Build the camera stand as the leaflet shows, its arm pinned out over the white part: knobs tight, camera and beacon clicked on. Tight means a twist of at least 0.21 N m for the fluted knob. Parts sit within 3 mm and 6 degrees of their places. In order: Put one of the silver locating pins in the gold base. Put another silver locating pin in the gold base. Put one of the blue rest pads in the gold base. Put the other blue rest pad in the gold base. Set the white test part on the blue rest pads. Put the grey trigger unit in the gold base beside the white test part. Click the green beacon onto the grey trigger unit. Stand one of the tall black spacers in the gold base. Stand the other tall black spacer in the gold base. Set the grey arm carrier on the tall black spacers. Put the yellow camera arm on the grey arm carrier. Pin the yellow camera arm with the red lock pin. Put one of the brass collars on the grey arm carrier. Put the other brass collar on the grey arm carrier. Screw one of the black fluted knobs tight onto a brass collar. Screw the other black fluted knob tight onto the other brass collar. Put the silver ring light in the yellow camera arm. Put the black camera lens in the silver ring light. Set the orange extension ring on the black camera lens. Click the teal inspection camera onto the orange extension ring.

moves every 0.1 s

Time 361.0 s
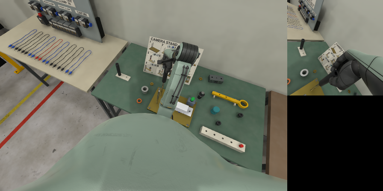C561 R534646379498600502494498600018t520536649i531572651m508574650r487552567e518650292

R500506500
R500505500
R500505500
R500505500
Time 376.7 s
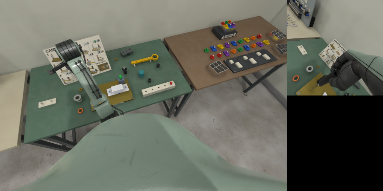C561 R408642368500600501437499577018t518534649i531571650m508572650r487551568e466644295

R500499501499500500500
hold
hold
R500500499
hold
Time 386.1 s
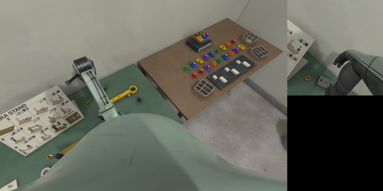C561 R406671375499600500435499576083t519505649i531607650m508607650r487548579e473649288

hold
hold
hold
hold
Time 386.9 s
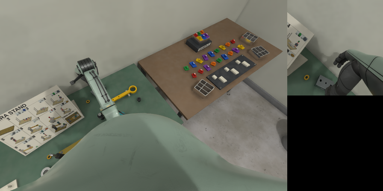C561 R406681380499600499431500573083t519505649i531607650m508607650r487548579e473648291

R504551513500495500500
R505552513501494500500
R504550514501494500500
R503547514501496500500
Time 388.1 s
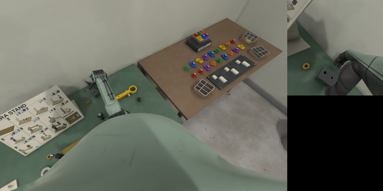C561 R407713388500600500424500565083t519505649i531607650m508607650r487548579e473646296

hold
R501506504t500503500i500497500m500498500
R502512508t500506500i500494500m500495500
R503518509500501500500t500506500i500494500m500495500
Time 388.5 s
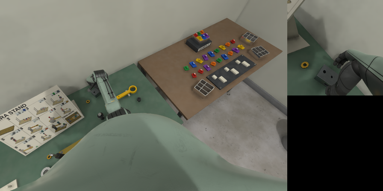C561 R408716390500600500424500566075t520509649i531603650m508604650r487548579e473644299

R502522507t500505500i500494500m500495500
R501518503t500504500i500495500m500495500
R500513500t500504500i500495500m500495500
R500506500t500504500i500495500m500495500
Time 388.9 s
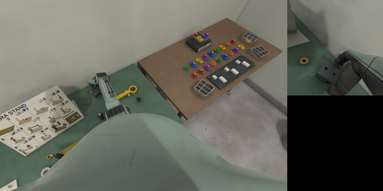C561 R408724392500600500425501566064t520514649i531596650m508598650r487548579e472642302

R500501500t500504500i500495500m500495500
Rt500504500i500495500m500495500
Rt500504500i500495500m500495500
Rt500504500i500501500m500495500
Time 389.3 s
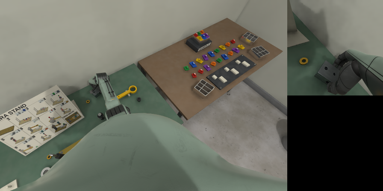C561 R408724392500600500425500566054t520519649i531592650m508592650r487548579e472642302

Rt500504500m501500500
Ri500498500m500498499
Rt501511498i499493499m500494498r500500497
Rt501518497i499489499m499489497r500500496
Rt501519497i499489499m500489497
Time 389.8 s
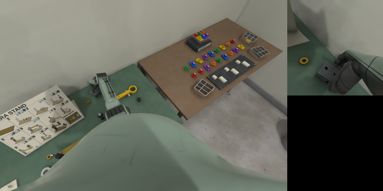C561 R408724392500600500425500566051t520521648i531591650m508591650r487549577e472642302

Rt501520497i499489499m500488498r500500497
Rr500500497
Rr500500497
Rm499489497r500501497
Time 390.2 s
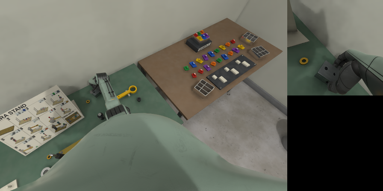C561 R408724392500600500425500566050t519521649i530591650m508591650r487549573e472642302

Rr500501497
hold
R500499499r500501497
R500491496500499500500
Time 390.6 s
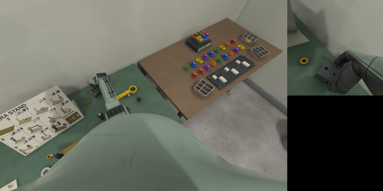C561 R408724392500600500425500566051t519521649i530591650m508591650r487550569e472642302

R499482490500497500500
R497475480501494501500t502520496r499502499
R497474467500492500500
R497474459500490500500
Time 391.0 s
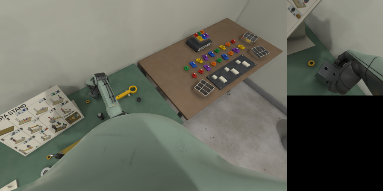C561 R408716382500600500420500560051t520521649i530591650m508591650r486552567e475648292

R496474455500488500500
R495475452499486500500
R495475451499486500500
R495475451499487500500
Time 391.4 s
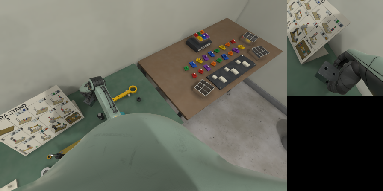C561 R406705361500600501410499543051t520521649i530591650m508590650r486552567e480655279

R495475450499487500500
R495474451499486500500
R495474451498487500500
R495474452498487500500
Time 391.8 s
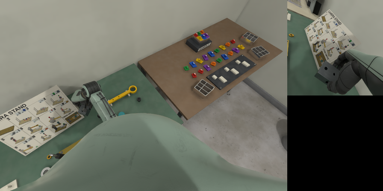C561 R404695340500600501403499524051t520521649i530591650m508590650r486552567e483659269

R495474451499487500500
R494473451499487500500
R494474451499486500500
R494474451499486500500
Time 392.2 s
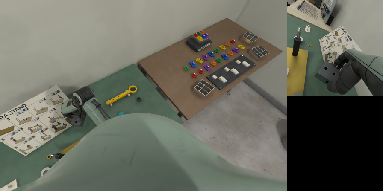C561 R402684318500600501400499504051t520521649i530591650m508590650r486552567e485660262

R493475451498486500500
R492475451498486500500t500520496
R491477450499486500500
R490478449499486500500
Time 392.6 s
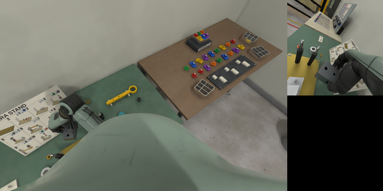C561 R398674296500600501401500483050t520521649i530591650m508590650r486552567e485661259

R490480449499485500500
R488481449499485500500
R487483449499485500500
R486486449499485500500
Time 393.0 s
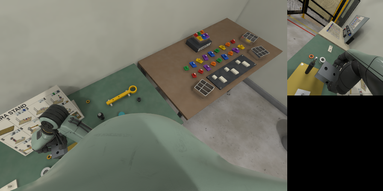C561 R394667274500600501408500461050t519521649i530591650m508590650r486552567e481660257

R486489450499485500500
R488494458499488500500
R491499472498492500500
R495501485498495501500
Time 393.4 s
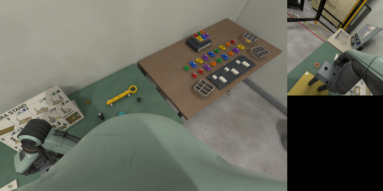C561 R389665256501600501416501446050t519521649i530591650m508590650r486552567e476659255

R498500495
hold
hold
hold
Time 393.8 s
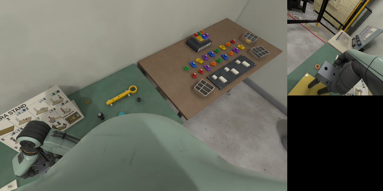C561 R388665255500600500417500444050t519521649i530591650m508590650r486552567e476659254

hold
hold
hold
R500499501
R500500503
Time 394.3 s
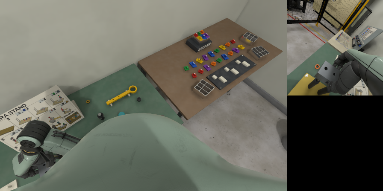C561 R388666255500600500417500444050t519521649i530591650m508590650r486552567e476660254

R500501504
R500501505500500499500
R500501505
R500501505499500500500
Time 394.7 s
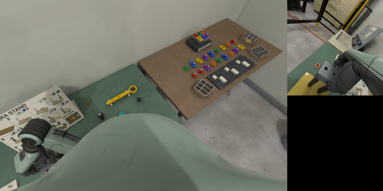C561 R388667257501600500417500444050t519521649i530591650m508590650r486552567e476659255

R500502504
R500503502
R501503500
R501503500
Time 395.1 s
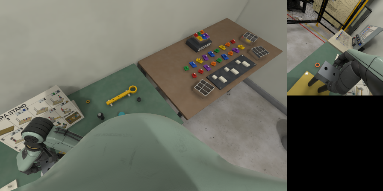C561 R388669258500600499417500444050t519521649i530591650m508590650r486552567e477660255

R500503500
R500504500
R501504500
R501503500
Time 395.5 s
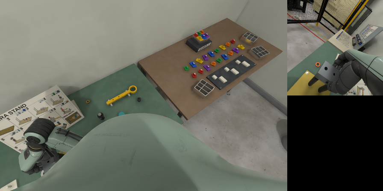C561 R388672258500600499417500444050t519521649i530591650m508590650r486552567e478660255

R500503500
R500504500
R501504500
R501504499
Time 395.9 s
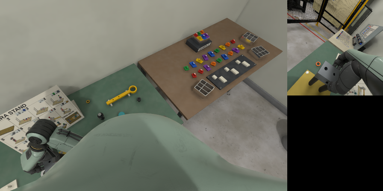C561 R388674258500600499417500444051t519521649i530590650m508590650r486552567e479660254

R500504499
R500503500
R500503500
R500504500
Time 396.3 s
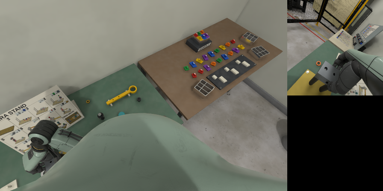C561 R388676258500600499417500444051t519521649i530590650m508590650r486552567e481660254

R500504500
R500504500
R501504500
R501503499
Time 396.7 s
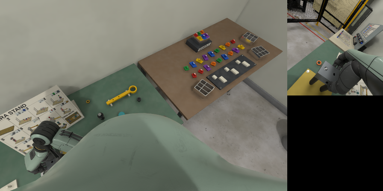C561 R388679258500600499417500444051t519521649i530590650m508590650r486552567e482661253

R500503499
R500504500
R501504500
R500504499
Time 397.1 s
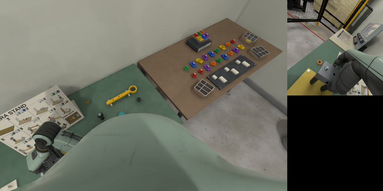C561 R388681258500600499417500444051t519521649i530590650m508590650r486552567e483661253

R500504499
R501503500
R501503500
R500504499
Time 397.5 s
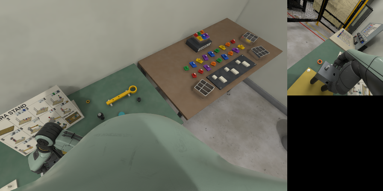C561 R388684258500600499417500444051t519520649i530590650m508590650r486552567e484661253

R500503500
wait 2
Rt501517497i500492498m500492498
R501501500t500506499i500497499m500497499
Rt500499500i500501500m500501500
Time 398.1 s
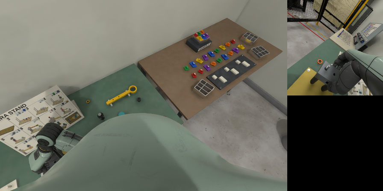C561 R388685258500600499417500444052t519520648i531591650m508591650r486552567e484661253

hold
Ri500501500m500501500
Rt500499500
Rt500498500i500502500m500502500
R500500500t500494500i500507500m500507500r500499503
Rt500494500i500508500m500508500r500499506
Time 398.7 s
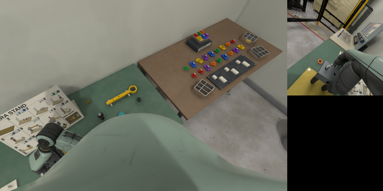C561 R388685258500600499417500444060t519516648i531595650m508595650r486552568e484661252

Ri500505500m500505500r500499506
Rt501499500r500499506
R500498500r501498505
R500489500r501498505
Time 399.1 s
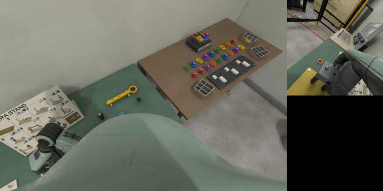C561 R388685258500600499417500444068t519512648i531600650m508600650r486550576e484661253

R500478501
R504471507500503500500
R508469515500506500500
R516481529500510499500
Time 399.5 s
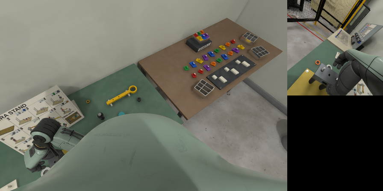C561 R390673262500600499415499448068t520513648i531600650m508600650r487549579e481661254

R523496540500514499500
R526506545500516500500
R527510546501516500500
R526512545501517499500
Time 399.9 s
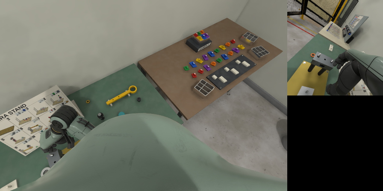C561 R400674280499600499405499469068t520513648i531600650m508600650r487549579e488662254

R525514545501517499500
R525515545501516499500
R525516545501516499500
R525517544501516499500
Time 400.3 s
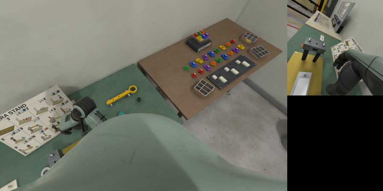C561 R411680300500600499400499493068t520513648i531600650m508600650r487549579e494662253

R525518544501516499500
R525518544501517499500
R525519544501517499500
R524520544502516499500
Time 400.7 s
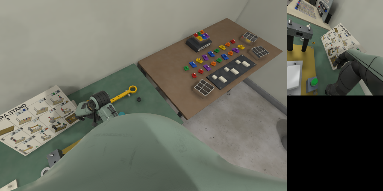C561 R422687319500600498402500518068t520513648i531600650m508600650r487549579e496662253

R524520544502516500500
R525519543501517500500
R525519543501517499500
R525519544501516499500
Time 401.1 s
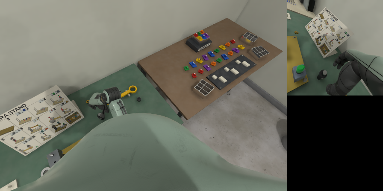C561 R433696338499600499409500542068t520513648i531600650m508600650r487549579e496662255

R525519544502516499500
R525519543502517499500
R526519543501517499500
R526519543501516500500
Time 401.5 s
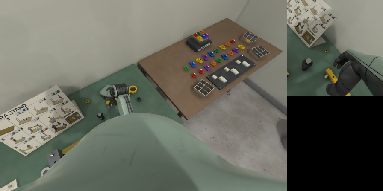C561 R444704357500600499422501563068t520513648i531600650m508600650r487549579e495661262

R526518543502516500500
R525519541501516499500
R523519537501515499500
R517516528501511499500
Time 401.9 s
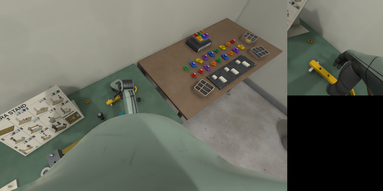C561 R455712375500600499439501579068t520513648i531600650m508600650r487549579e495660271

R511512517501507499500
R505507508
hold
hold
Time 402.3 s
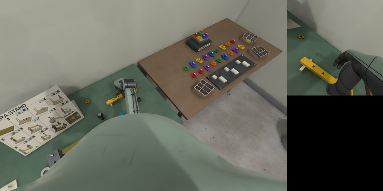C561 R457715380500600499444501583068t520513648i531600650m508600650r487549579e494659273

hold
hold
hold
hold
R500507500501501500500t500504500i500497500m501496500
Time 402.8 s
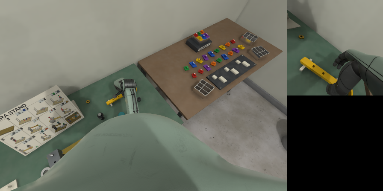C561 R457716380500600500444500583068t520513648i531600650m508600650r487549579e494659273

R501514500t500507500i500493500m501493500
R501519500t500510500i500490500m500490500
R500521501t500511500i500489500m500490500
R500519500i500495500m500495500
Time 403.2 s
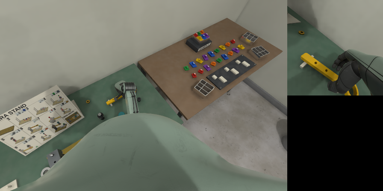C561 R458724380500600500445500583044t520524649i531588650m508588650r487549579e494659273

R500513500t500502500i500495500m500495500
R500506500t500502500
Rt500502499m500497499
Rt499500500m500499500
Rt500501500i500499500m500499500
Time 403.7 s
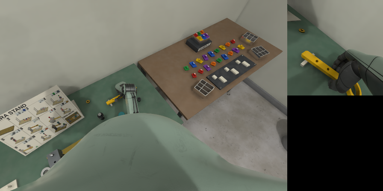C561 R458727380500600501445500583038t519527648i530584650m508584650r487549579e494659273

Rt500506499i500496499m500496499r500500498
Rt500502500i500497500m500497500r500500501
Rt500503500i500496500m500496500r500500501
Rt500502501i500497501m500496501
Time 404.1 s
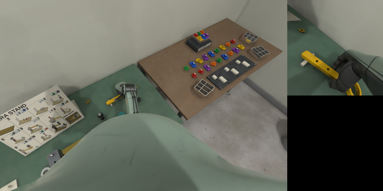C561 R458727380500600501445500583030t520530648i530580650m508580650r487549580e494659273

Ri500495500m500496500
Rt500503500i500495500m500495500
Rt500504500i500494500m500495500
Rt500504500i500497500m500499500
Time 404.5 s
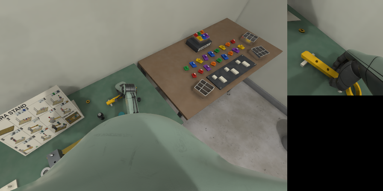C561 R458727380500600501445500583022t520534649i531575650m508575650r487549580e494659273

Rt500501500i500501500m500501500
Rt500507498i499495498m500496498r500500499
Rt501516496i499490497m499491497r500500496
Rt502522493i498487496m499488495
R500500500r500500496
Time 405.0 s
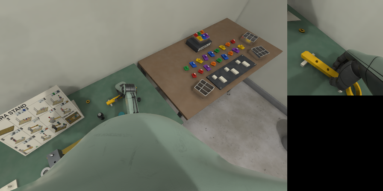C561 R458727380500600500445500583018t520536648i530573650m508574649r487549576e494659273

Rt502522493i498488496m500489496r500500497
Rr500500497
Rr500500497
Rr500501497
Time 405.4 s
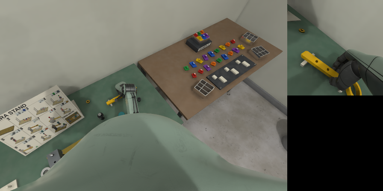C561 R458727380500600501445500583018t520536648i530573650m509573650r487549572e494659273

hold
Rr500501497
R500499499
R499491497
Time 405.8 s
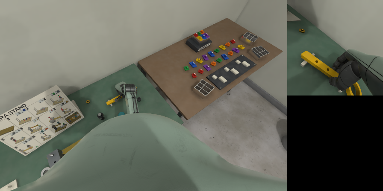C561 R458726379500600500445500583018t520536648i530573650m509573650r487550569e494659273

R496481493500501501500r499501498
R490474482500503501500
R485471469500504500500
R481471462500505500500
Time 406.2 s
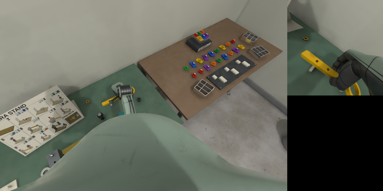C561 R453715370500600501449499586018t520536648i530573650m509573650r486551567e495661265

R479473459499505500500
R479475458499504500500
R480477457499503500500
R481479456499503500500
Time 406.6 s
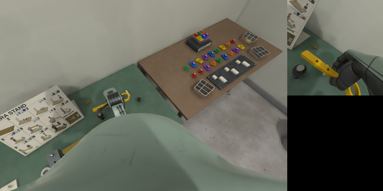C561 R444705351500600501454499589018t520536648i530573650m509573650r486551567e498662251

R481480455
R481482453
R482483452
R484484452
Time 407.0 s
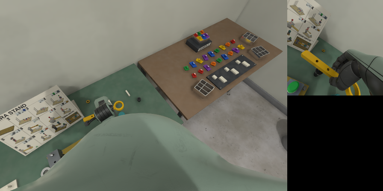C561 R436697330500600501455499589018t520536648i530573650m509573650r486551567e504662241

R485486452499498500500
R487486451499497500500
R488486450499496500500
R490487450499496500500
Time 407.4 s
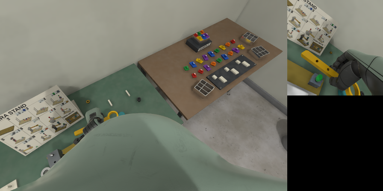C561 R430691309500600501452499588018t520536648i530573650m509573650r486551567e513661236

R491488452499496500500
R492490453499495500500
R493491455498495500500
R496495464498496500500
